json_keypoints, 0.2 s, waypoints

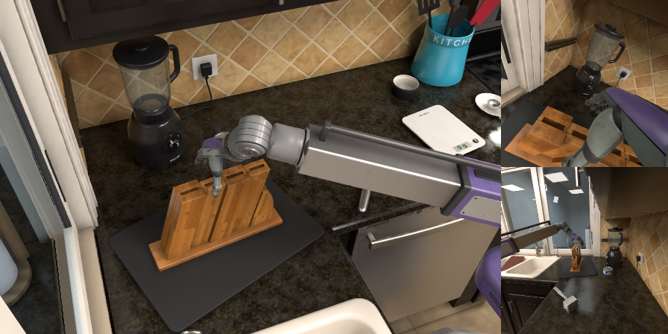R 488 757 233, -4 30 -95, 100 3 -3, 93, tips 15 -8 122, 21 103 119, 4 104 123, -12 105 119, -28 100 99. Camera -325 940 1116, 66 -23 -72, -34 -94 0
{"arm": {"points": [493.4, 721.5, 347.7, 431.9, 755.2, 235.0, 544.9, 759.0, 231.3], "thumb": [14.6, -8.5, 121.8], "index": [21.5, 102.7, 119.3], "middle": [3.9, 104.3, 122.8], "ring": [-12.2, 104.9, 119.2], "little": [-28.0, 99.9, 98.9]}}

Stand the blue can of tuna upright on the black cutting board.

{"arm": {"points": [510.4, 713.5, 368.7, 450.0, 731.9, 252.0, 561.9, 748.4, 251.5], "thumb": [14.6, -9.7, 121.7], "index": [21.6, 103.4, 118.4], "middle": [3.9, 105.6, 122.7], "ring": [-12.1, 105.9, 119.1], "little": [-28.1, 99.8, 98.9]}}
